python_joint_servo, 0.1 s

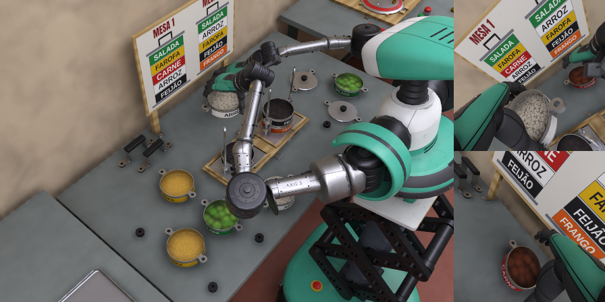R joints 85 25 -83 80 -129 55 -137, 647 -12 93, 7 4 -100, 94 34 8, 96, tips 15 -31 112, 21 124 112, 4 125 113, -13 125 110, -29 121 89. L joints 89 59 -63 122 59 -85 57, 518 175 258, 10 -1 -99, -99 3 -10, 96, tips 15 12 123, 21 -111 120, 4 -110 124, -13 -106 121, -28 -102 103. Torso joints 217. Base. Camera -116 944 1201, 41 -50 -76, -77 -64 0
right.servo_j([1.491, 0.439, -1.449, 1.398, -2.247, 0.968, -2.391])
right.gripper.move(0.096)
right.move_thumb(0.015, -0.031, 0.112)
right.move_index(0.021, 0.124, 0.112)
right.move_middle(0.004, 0.125, 0.113)
right.move_ring(-0.013, 0.125, 0.110)
right.move_little(-0.029, 0.121, 0.089)
left.servo_j([1.558, 1.033, -1.106, 2.136, 1.033, -1.483, 0.993])
left.gripper.move(0.096)
left.move_thumb(0.015, 0.012, 0.123)
left.move_index(0.021, -0.111, 0.120)
left.move_middle(0.004, -0.110, 0.124)
left.move_ring(-0.013, -0.106, 0.121)
left.move_little(-0.028, -0.102, 0.103)
torso.move(0.217)
base.move(0.000, 0.000, 0.000)

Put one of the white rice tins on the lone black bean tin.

right.servo_j([1.446, 0.390, -1.437, 1.272, -2.226, 0.877, -2.506])
right.move_thumb(0.015, -0.030, 0.113)
right.move_index(0.021, 0.125, 0.111)
right.move_little(-0.029, 0.120, 0.089)
left.servo_j([1.629, 0.993, -1.100, 2.221, 1.029, -1.731, 1.239])
left.gripper.move(0.092)
left.move_thumb(0.011, 0.001, 0.125)
left.move_index(0.020, -0.104, 0.123)
left.move_middle(0.004, -0.098, 0.126)
left.move_ring(-0.012, -0.099, 0.123)
torso.move(0.216)
